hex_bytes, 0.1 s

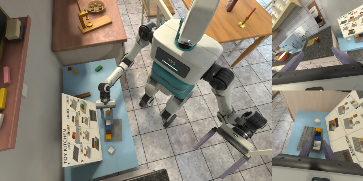R -173 1019 260, 5 71 -70, -100 0 -8, 46. L 329 671 9, -72 37 -59, -43 43 79, 128. Base. Camera 1078, 3 89 45, 100 -3 0

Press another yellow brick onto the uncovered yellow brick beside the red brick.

82B7F97A28697D7795A3C800800800800800800000800800800
